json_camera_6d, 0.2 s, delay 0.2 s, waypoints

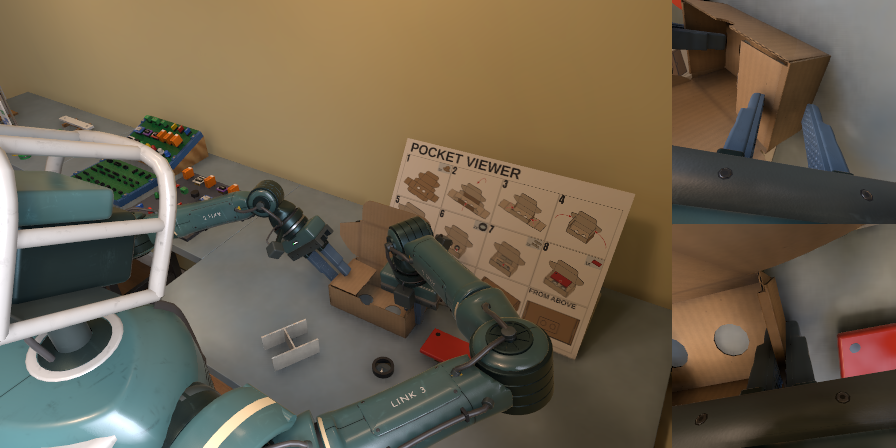R 153 175 961, 15 72 67, 82 28 -49, 6. L 4 98 1024, 68 71 20, -56 32 76, 36. Base. Camera 744, -7 -80 -60
{"right": {"position": [0.153, 0.175, 0.961], "rotation": [0.546, -0.628, 0.554, 0.824, 0.284, -0.491], "gripper": 0.006}, "left": {"position": [0.004, 0.098, 1.024], "rotation": [-0.478, 0.628, -0.613, -0.559, 0.320, 0.765], "gripper": 0.036}, "base": [0.000, 0.000, 0.000]}

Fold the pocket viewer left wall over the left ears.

{"right": {"position": [0.152, 0.174, 0.961], "rotation": [0.540, -0.631, 0.556, 0.828, 0.282, -0.484], "gripper": 0.000}, "left": {"position": [0.013, 0.113, 1.028], "rotation": [-0.492, 0.634, -0.597, -0.643, 0.198, 0.740], "gripper": 0.036}, "base": [0.000, 0.000, 0.000]}
